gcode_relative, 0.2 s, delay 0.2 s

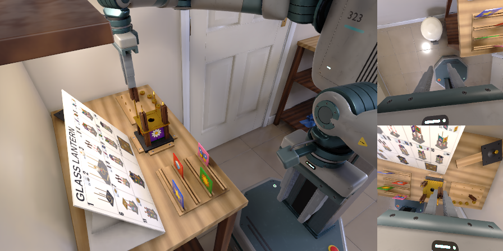R 602 -407 248, 1 0 -100, 7 -100 0, 17. L 407 140 178, 0 0 -100, 6 -100 0, 46. Base. Camera 719 265 630, -33 -67 -66, -90 45 -1

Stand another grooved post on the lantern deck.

T1 G91 G1 X-0.5 Y0.9 Z-24.2 A-0.1 B-0.4 C0.0 S10.2
